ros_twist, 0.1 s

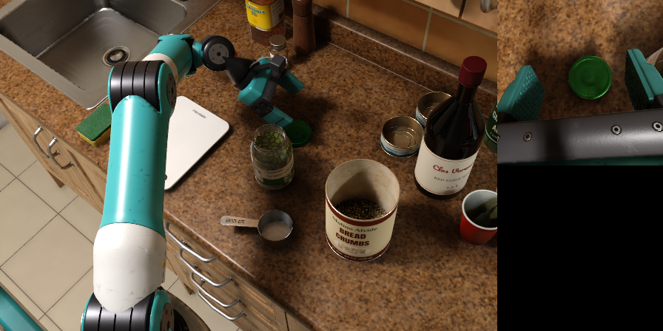R 770 43 100, 30 -71 -64, -92 -39 0, 86. Camera 205 -461 986, 37 44 -82, 64 -76 -12

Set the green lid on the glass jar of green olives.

twist: {linear: {x: 0.012, y: -0.030, z: -0.131}, angular: {x: 0.01, y: -0.01, z: -0.20}}
gripper: {position: 0.084}
